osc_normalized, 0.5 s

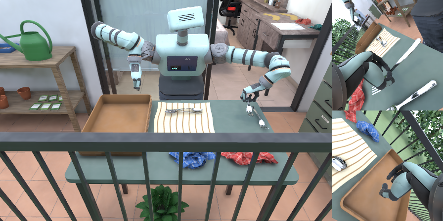R 559 -213 972, -13 0 -99, 99 0 -13, 7, tips 15 25 91, 15 54 92, 6 36 62. L 562 304 890, 0 0 -100, -2 100 0, 0, tips 14 -29 91, 16 -44 92, 6 -37 54. Base. Camera 1416 -46 1468, -81 -4 -59, -3 100 -2

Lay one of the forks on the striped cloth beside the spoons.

[0.000, 0.000, 0.000, 0.000, 0.000, 0.000, 0.80, 0.000, 0.000, 0.000, 0.000, 0.000, 0.000, 0.000, 0.000, 0.000, -0.002, -0.218, 0.099, -0.017, -0.010, 0.265, 0.99, 0.000, 0.000, 0.000, 0.000, 0.000, 0.000, 0.000, 0.000, 0.000, 0.000, 0.000, 0.000]
